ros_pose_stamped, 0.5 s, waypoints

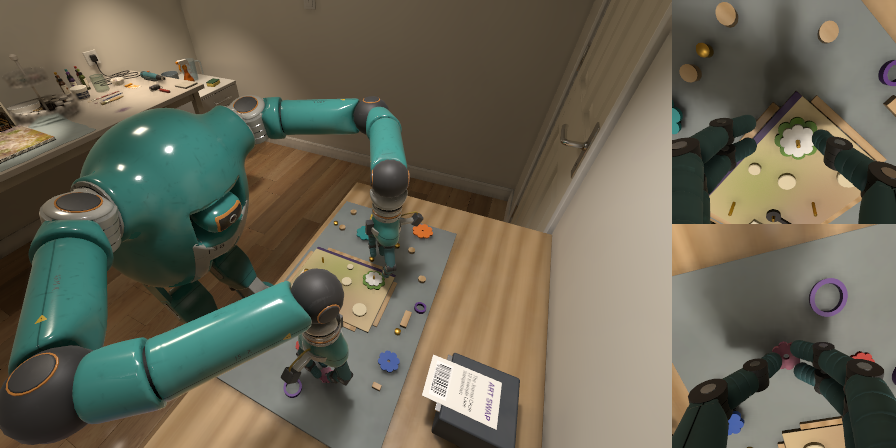R 541 -185 46, 1 0 -100, -99 16 -1, 8, tips 0 -10 145, 12 14 146, -12 16 147. L 535 95 60, 0 0 -100, 62 -78 0, 49, tips 0 34 145, 12 -33 147, -12 -32 147. Base. Camera 690 -393 641, -36 64 -67, 88 47 -3
right_pose: {position: {x: 0.5408, y: -0.1848, z: 0.0457}, orientation: {x: -0.649, y: 0.761, z: -0.003, w: 0.003}}
right_gripper: {position: 0.0083}
right_thumb: {thumb_x: 0.0000, thumb_y: -0.0104, thumb_z: 0.1452}
right_index: {index_x: 0.0115, index_y: 0.0138, index_z: 0.1459}
right_middle: {middle_x: -0.0115, middle_y: 0.0161, middle_z: 0.1466}
left_pose: {position: {x: 0.5347, y: 0.0946, z: 0.0596}, orientation: {x: -0.945, y: -0.328, z: -0.001, w: 0.001}}
left_gripper: {position: 0.0492}
left_thumb: {thumb_x: 0.0000, thumb_y: 0.0338, thumb_z: 0.1453}
left_index: {index_x: 0.0115, index_y: -0.0326, index_z: 0.1465}
left_middle: {middle_x: -0.0115, middle_y: -0.0324, middle_z: 0.1467}
base: {forward: 0.0000, left: 0.0000, turn_left: 0.000}

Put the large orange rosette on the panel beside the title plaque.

right_pose: {position: {x: 0.5297, y: 0.0018, z: 0.0631}, orientation: {x: -0.820, y: 0.572, z: -0.003, w: 0.001}}
right_gripper: {position: 0.0000}
right_thumb: {thumb_x: 0.0000, thumb_y: -0.0064, thumb_z: 0.1442}
right_index: {index_x: 0.0115, index_y: 0.0122, index_z: 0.1455}
right_middle: {middle_x: -0.0115, middle_y: 0.0122, middle_z: 0.1455}
left_pose: {position: {x: 0.5770, y: 0.2564, z: 0.0661}, orientation: {x: -0.946, y: -0.324, z: 0.001, w: 0.004}}
left_gripper: {position: 0.0507}
left_thumb: {thumb_x: 0.0000, thumb_y: 0.0350, thumb_z: 0.1453}
left_index: {index_x: 0.0115, index_y: -0.0334, index_z: 0.1464}
left_middle: {middle_x: -0.0115, middle_y: -0.0332, middle_z: 0.1467}
